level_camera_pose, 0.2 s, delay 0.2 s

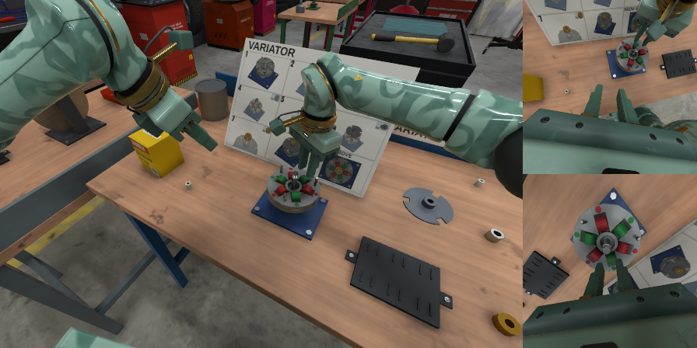R 108 379 390, -1 100 0, -50 -1 86, 22. L -102 251 335, 40 86 31, 60 1 -80, 27. Base. Camera 519, 0 72 70, 100 0 0
R527595347499600500450499586022 L474563334540586531560501420027 B500500500

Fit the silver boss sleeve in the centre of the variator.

R547589341502600508485492599022
